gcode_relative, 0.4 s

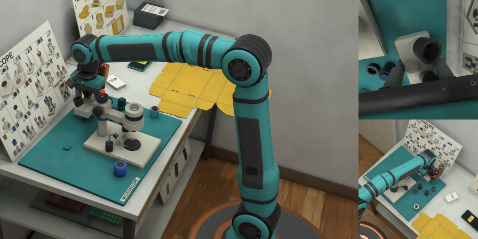R 715 -181 63, 0 0 -100, 99 -16 0, 56. Camera 249 1182 1158, 8 -78 -62, -98 -18 10

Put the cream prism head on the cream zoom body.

G91 G1 X-7.0 Y-1.4 Z56.2 A0.0 B-0.1 C13.6 S45.7
